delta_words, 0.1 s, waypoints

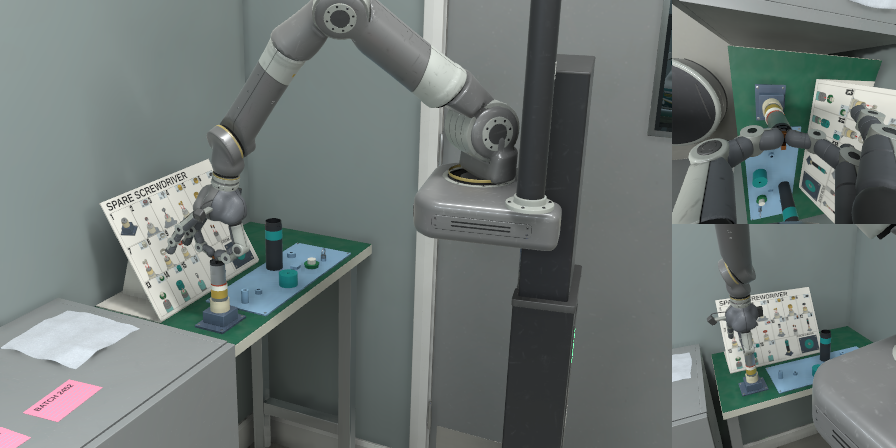R -268 739 1844, -18 98 10, -87 -21 44, 1, tips 0 -13 156, 30 95 176, 0 12 158, -30 95 176. Base. Camera 899, 0 34 94, 100 0 0

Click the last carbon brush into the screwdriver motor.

R down 7 tipaway 0 close 1t500516491i500500500m500473484r500500500 B501500500
